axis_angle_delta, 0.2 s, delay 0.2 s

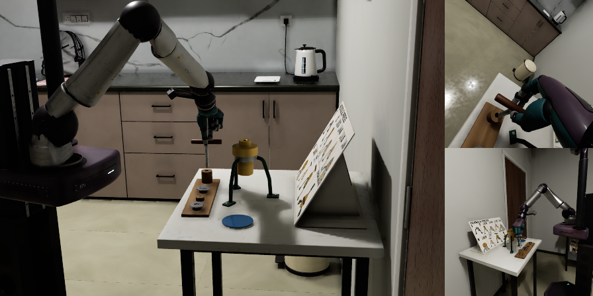R 256 478 156, 0 0 -100, -26 96 0, 11, tips 15 34 124, 23 60 125, 6 60 125, -10 41 58, -21 41 52. Base. Camera 1043 -1085 630, -41 87 -28, 91 42 -3

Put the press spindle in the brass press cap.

position: 2.8 -0.9 8.4; rotation: -0.01 0.00 -1.00 19.3; gripper: 0.0; thumb: 0.2 1.6 -0.6; index: -0.1 -0.8 -0.3; middle: 0.0 -0.8 -0.3; ring: 0.0 0.0 0.0; little: 0.0 0.0 0.0
base: 0.0 0.0 0.0
